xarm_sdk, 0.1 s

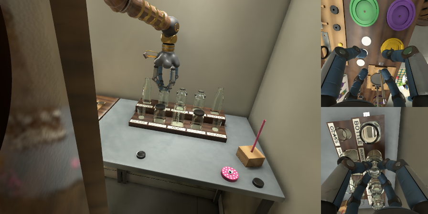R 755 -176 164, 0 0 -100, 55 -83 0, 25, tips 0 -21 179, 22 1 179, 0 24 179, -23 0 178. L 574 355 167, 0 0 -100, -71 -71 0, 59, tips 0 39 179, 40 0 179, 0 -39 179, -39 0 179. Base. Camera -99 -190 493, 88 3 -47, 7 -99 7
right.set_servo_cartesian([754.8, -176.5, 163.9, -180.0, 0.1, 33.6])
right.set_gripper_position(110)
right.move_thumb(0.0, -21.2, 178.9)
right.move_index(21.6, 0.6, 178.8)
right.move_middle(-0.4, 23.7, 179.2)
right.move_ring(-23.4, -0.2, 178.0)
left.set_servo_cartesian([574.1, 354.9, 167.3, 179.9, 0.1, -45.1])
left.set_gripper_position(256)
left.move_thumb(0.0, 39.2, 178.5)
left.move_index(39.6, 0.0, 178.9)
left.move_middle(0.0, -39.3, 178.9)
left.move_ring(-39.3, 0.0, 178.9)
base.move(0.0, 0.0, 0.0)

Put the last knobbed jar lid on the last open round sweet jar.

right.set_servo_cartesian([754.3, -177.0, 161.4, -180.0, 0.0, 33.6])
right.set_gripper_position(44)
right.move_thumb(0.0, -7.0, 171.7)
right.move_index(1.2, -0.4, 167.8)
right.move_middle(0.5, 3.1, 168.1)
right.move_ring(-5.0, -0.2, 168.1)
left.set_servo_cartesian([574.3, 354.8, 166.9, 179.9, 0.1, -45.1])
left.move_thumb(0.0, 39.4, 178.6)
left.move_index(39.9, 0.0, 179.0)
left.move_middle(0.0, -39.7, 179.0)
left.move_ring(-39.7, 0.0, 179.0)
